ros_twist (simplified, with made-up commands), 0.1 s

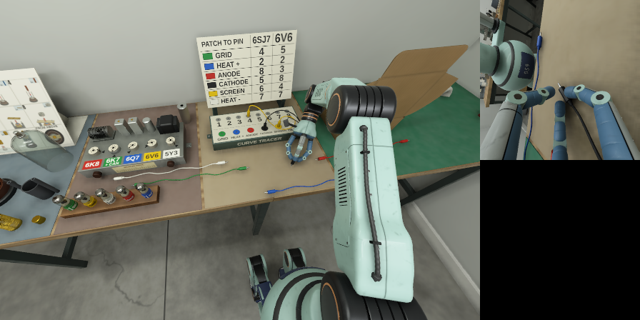R 415 -93 24, -66 43 -62, 51 -34 -79, 18, tips 0 -17 145, 14 8 145, -15 8 145. Base. Head -10 56. Camera 46 197 621, 55 -10 -83, -17 -98 0

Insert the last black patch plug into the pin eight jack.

twist: {linear: {x: -0.004, y: 0.005, z: -0.020}, angular: {x: 0.00, y: 0.00, z: 0.00}}
gripper: {position: 0.023}
thumb: {thumb_x: 0.000, thumb_y: 0.010, thumb_z: -0.002}
index: {index_x: 0.000, index_y: 0.000, index_z: 0.000}
middle: {middle_x: 0.009, middle_y: -0.005, middle_z: 0.008}
cmd_vel: {linear: {x: 0.000, y: 0.000}, angular: {z: 0.00}}
head: {pan: 0.00, tilt: 0.00}
